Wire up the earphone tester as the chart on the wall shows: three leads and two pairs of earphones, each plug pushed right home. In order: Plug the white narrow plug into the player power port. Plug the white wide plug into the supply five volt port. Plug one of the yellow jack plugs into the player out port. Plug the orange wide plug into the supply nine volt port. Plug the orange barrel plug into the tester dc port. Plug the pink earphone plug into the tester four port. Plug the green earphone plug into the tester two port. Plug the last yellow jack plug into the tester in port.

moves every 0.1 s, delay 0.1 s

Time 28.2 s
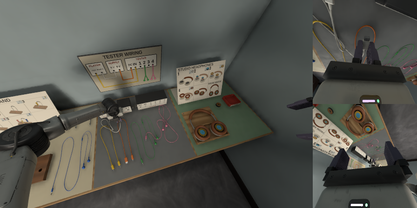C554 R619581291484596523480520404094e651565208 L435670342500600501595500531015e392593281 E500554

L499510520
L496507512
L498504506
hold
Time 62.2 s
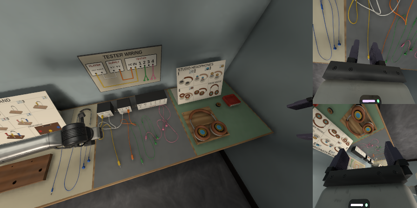C554 R619580291484596523480520404094e651565209 L419641301493595531597499526030e356573244 E500554

B500501520
B500501535
B499501549
B499502560
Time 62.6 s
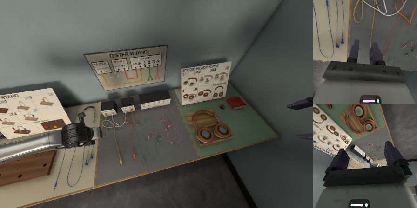C554 R619580291484596523480520404094e651565208 L419641301493595531597499526030e356573244 E500554

B500502568
B500502573
B500502575
B500502574
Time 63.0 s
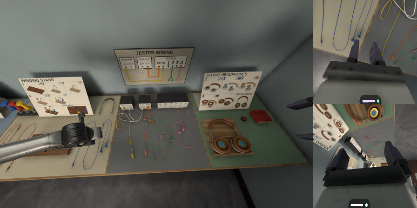C554 R619580291484596523480520404094e651565213 L419641301493595531597499526030e354573240 E500554

B500502569
B500502561
B500501550
B500501538
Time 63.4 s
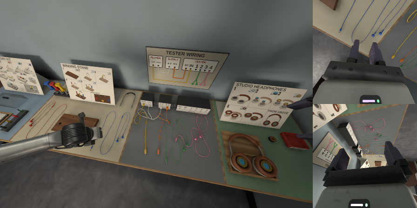C554 R619581291484596523480519404094e651565211 L418641301493595531597499526030e355573242 E500554

B500501524
hold
hold
hold
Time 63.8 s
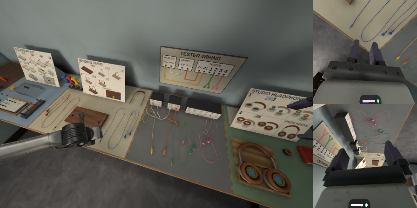C554 R619581291484596523480520404094e652565208 L418641301493595531597499526030e356573244 E500554

hold
hold
hold
hold
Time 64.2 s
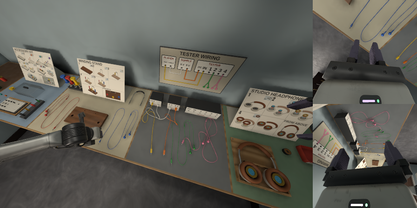C554 R619580291484596523480520404094e652565208 L419641301493595531597499526030e356572244 E500554

hold
R499501501500499500500
R498503502500497499500
R496506503500494498500
R493510505501490498500
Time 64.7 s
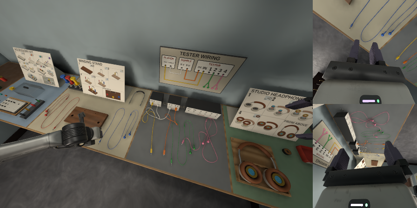C554 R618582292484596522485520403094e651566210 L419641301493595531597499526030e356572244 E500554

R490513507501486498500
R487516508501483497500
R485519509502480495500
R482521510502477495500
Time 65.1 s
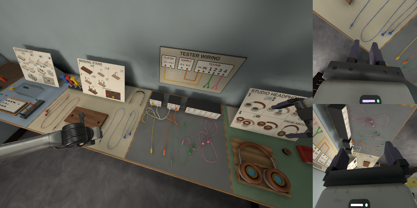C554 R613588295484597520510522403094e651569215 L419641301493595531597499526030e356573244 E500554

R478523510502473495500e498511519
R475524511503470494500e497510520
R472525512504467493500e496510522
R469527511504465493500e494512525
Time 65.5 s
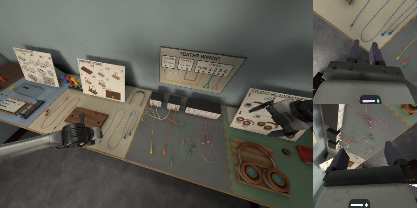C554 R604597299484597518546523414094e650573221 L419641301493595531597499526030e356572244 E500554

R466527510504462493500e492513527
R463528509505459493500e491515527
R460528507505457493500e489513529
R458527505505455492500e488511530
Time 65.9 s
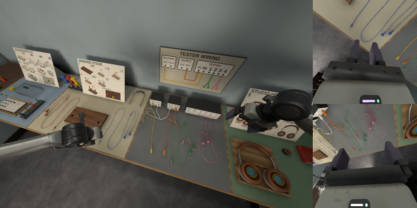C554 R589609304485598515587520455094e647579232 L419641301493595531597499526030e356572244 E500554

R456525503506453492500e486510531
R455525501507452492500e484510531
R454524499507451492500e483508531
R454523496507450492500e481508531
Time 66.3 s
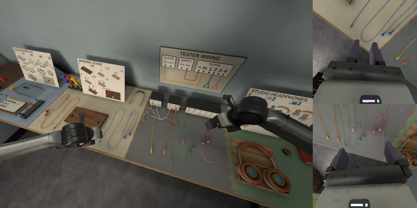C554 R568621305487598514594508533094e639584249 L419641301493595530597499526030e356572244 E500554

R455522494507450492500e480507530
R456520492507450492500e478506530
R458518489507450491500e478503529
R460517487508450491500e478502527
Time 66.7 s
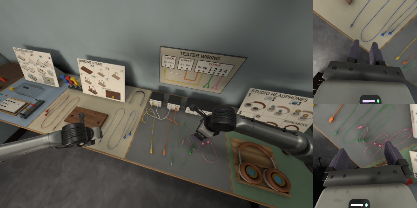C554 R551629302488598515555494583094e632586259 L419641301493595531597499526030e356572244 E500554

R463517486507451492500e477501525
R465515484507453492500e476501524
R468514484507455492500e477501522
R471513483506457492500e477499521
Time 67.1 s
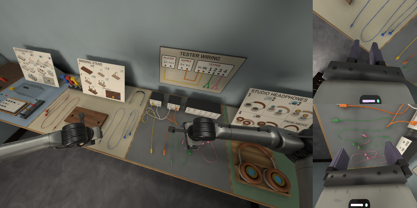C554 R534637295489598518478480595094e619587272 L419641301493595530597499526030e356572244 E500554

R475512483506459493500e479497518
R478510483506461493500e480497516
R481509484505465493500e481497515
R483509485505468494500e482497513
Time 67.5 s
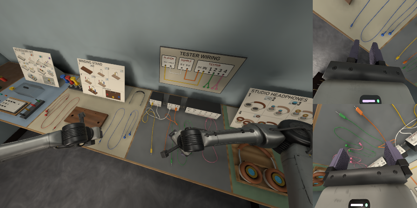C554 R525641288489597520432478570094e613586278 L419641301493595531597499526030e356573244 E500554

R486508487504472495500e484497511
R489506488504475495500e487498509
R491505490503479496500e488497508
R493504491503483497500
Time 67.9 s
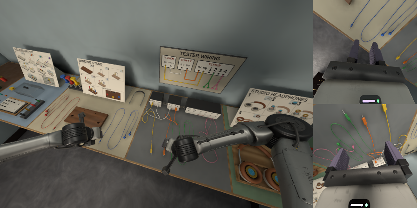C554 R519644283488597522409481536094e605585283 L419641301493595531597499526030e356573244 E500554

R495504493502487497500
R497502495501491498500
R498501498500495499500
hold
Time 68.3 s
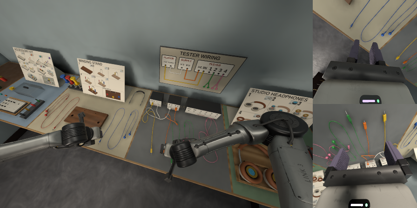C554 R518645280488597522403483519094e602584285 L419641301493595531597499526030e356572244 E500554

hold
R500500500500501500460
R500502500500500500460
R500504501500500500460
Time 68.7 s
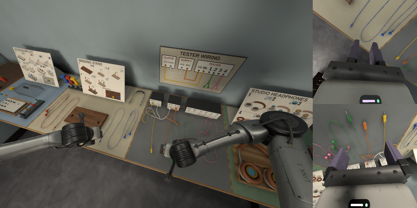C554 R517646280488597522403484519094e602584285 L419641301493595531597499526030e356572244 E500554

R499510502
R498517504500500500460
R497524505500500500460
R497528506501500500463
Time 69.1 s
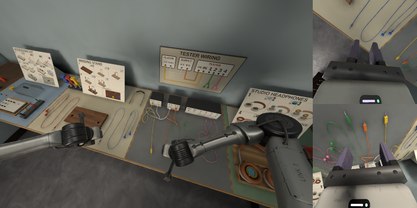C554 R517652282488597522403484519062e601588285 L419641301493595531597499526030e356572244 E500554

R497530507
R497530507500501501500
R497526506
R497520504
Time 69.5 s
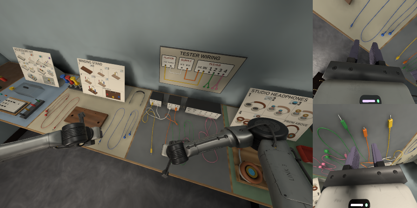C554 R516664284487597522403483519034e599594284 L419641301493595531597499526030e356572244 E500554

R498513502
R499507501
hold
hold
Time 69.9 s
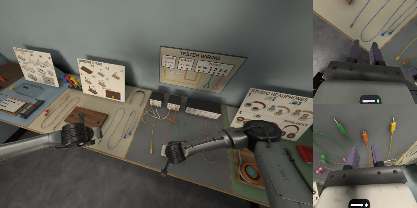C554 R515668285487597522403483519034e598598284 L419641301493595531597499526030e356572244 E500554

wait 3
R499504502498500498490
R498510503494500496500
R496519505488500493500
R494525507484500491500
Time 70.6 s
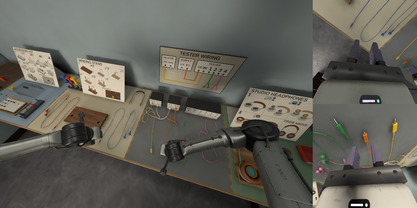C554 R514671286491598516403488520024e594598286 L419641301493595531597499526030e356572244 E500554

R494524506487500493500
R497519503493500496500
R500513500
R500508500499500500500
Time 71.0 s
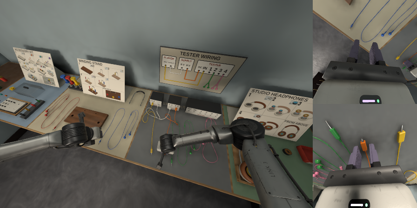C554 R512680288500600501402500521024e588601287 L418641301493595531597499526030e356572244 E500554

hold
hold
hold
hold
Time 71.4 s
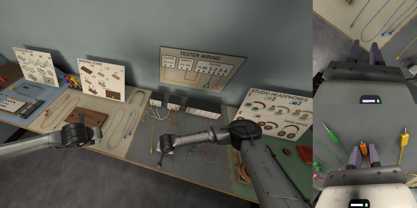C554 R512682288500600500402500521024e587602287 L419641301493595531597499526030e356572244 E500554

hold
R500500500500500500476
hold
hold
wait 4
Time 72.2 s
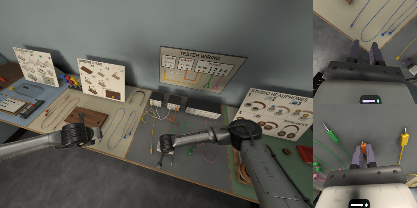C554 R512682288500600500402500521011e587602287 L419641301493595531597499526030e356572244 E500554

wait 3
R500498500
R500495500500501500500
R499490502501505500500
R497487505502510501500
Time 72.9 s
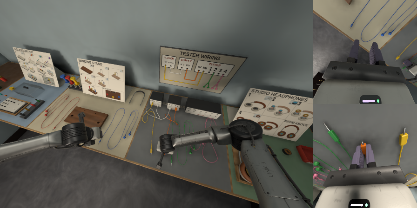C554 R512681288500600500403500523010e587601287 L419641301493595531597499526030e356572244 E500554

R493487509504518503500e502497500
R491489512505527505500e501501499
R488491514506534507500
R487494515506537508500
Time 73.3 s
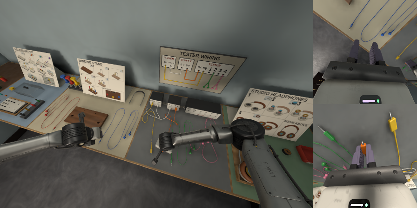C554 R509676292496600507415493551010e588602286 L419641301493595531597499526030e356573244 E500554

R487495517506538509500
R489495519505539510500
R492495522503539510500
R495495524502538510500
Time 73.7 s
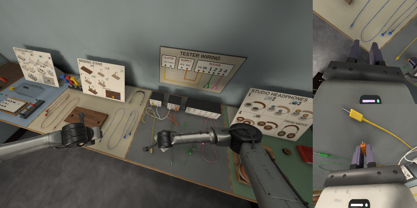C554 R504673300490598519457479588010e588609283 L419641301493595531597499526030e356572244 E500554

R498495528501538510500
R501495530500538511500
R502496531500538512500
R503496531499538512500e498509495
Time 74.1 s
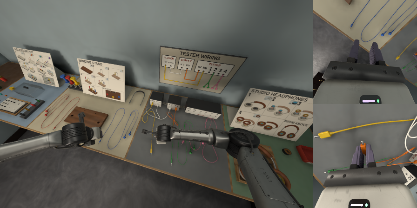C554 R504671310488596525507476597010e588613281 L419641301493595531597499526030e356572244 E500554

R505496531499537511500e498507496
R510495531498536511500e500506496
R522496530497533509500
R534496530495530507500
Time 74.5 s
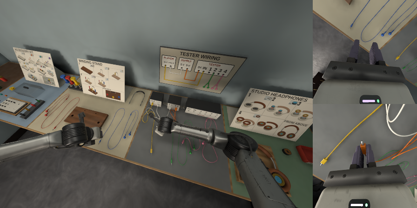C554 R506670323487594530560483578010e587617279 L419641301493595531597499526030e356573244 E500554

R545497530494527504500
R552497530493526503500
R555497528493525502500
R554497527493525501500
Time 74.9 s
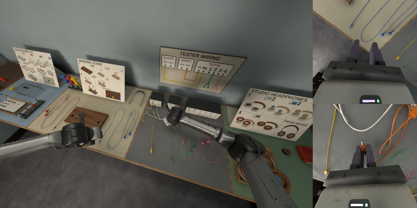C554 R527668338492596525590496544010e596616276 L419641301493595531597499526030e356573244 E500554

R547497524494522500500
R537497520496517500500e506491502
R524498513498511500500e504493502
R513499506499506500500e503496501
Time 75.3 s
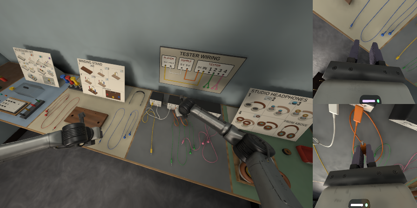C554 R543667346498598519598499518010e598613276 L419641301493595531597499526030e356573244 E500554

R504500502
hold
hold
hold
